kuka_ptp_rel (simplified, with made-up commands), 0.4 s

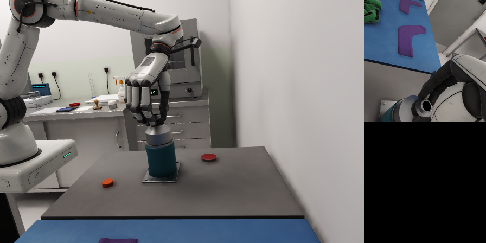R joints -13 26 82 -67 116 92, 608 5 185, 1 2 -100, -41 -91 -2, 33, tips 21 39 177, 30 93 179, 5 92 178, -17 86 173, -39 89 155. Torso joints 507. Base. Camera 823 -668 370, -19 94 -28, 98 18 -8

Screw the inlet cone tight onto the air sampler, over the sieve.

PTP_REL {A1 6.37, A2 10.87, A3 -16.91, A4 -3.17, A5 30.30, A6 11.17}
GRIP(17.9)
SET_thumb({thumb_x 0.1, thumb_y -1.0, thumb_z 0.0})
SET_index({index_x 0.8, index_y 0.9, index_z -0.1})
